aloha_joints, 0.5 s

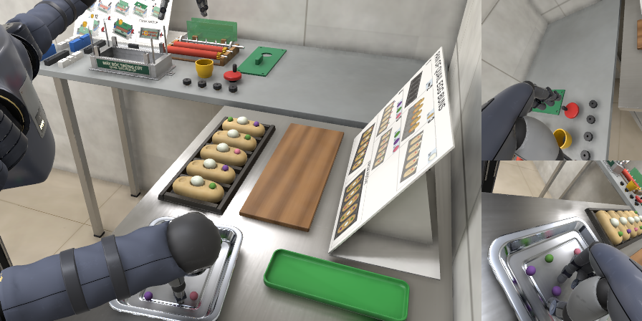R joints 113 100 -112 105 123 -89 -84, 332 -439 19, 0 0 -100, 0 100 0, 12, tips 15 28 124, 15 66 125, 6 44 74, -10 40 66, -21 39 60. L joints 105 60 -65 110 82 -99 46, 501 280 254, 0 0 -100, -100 0 0, 96, tips 15 12 123, 21 -106 124, 4 -106 125, -13 -107 122, -28 -104 102. Torso joints 635. Camera 291 -941 605, 24 79 -56, 96 -30 -1
[1.828, 1.053, -1.136, 1.912, 1.423, -1.722, 0.807, 1.00, 0.015, 0.012, 0.123, 0.021, -0.106, 0.124, 0.004, -0.106, 0.125, -0.013, -0.107, 0.122, -0.028, -0.104, 0.102, 1.978, 1.746, -1.948, 1.828, 2.153, -1.547, -1.469, 0.13, 0.015, 0.028, 0.124, 0.015, 0.066, 0.125, 0.006, 0.044, 0.074, -0.010, 0.040, 0.066, -0.021, 0.039, 0.060, 0.635]

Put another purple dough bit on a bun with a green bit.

[1.827, 1.053, -1.136, 1.912, 1.423, -1.722, 0.807, 1.00, 0.015, 0.012, 0.123, 0.021, -0.106, 0.124, 0.004, -0.106, 0.125, -0.013, -0.107, 0.122, -0.028, -0.104, 0.102, 1.978, 1.747, -1.947, 1.829, 2.153, -1.546, -1.469, 0.04, 0.015, 0.034, 0.124, 0.015, 0.059, 0.125, 0.006, 0.044, 0.073, -0.010, 0.040, 0.066, -0.021, 0.039, 0.060, 0.635]
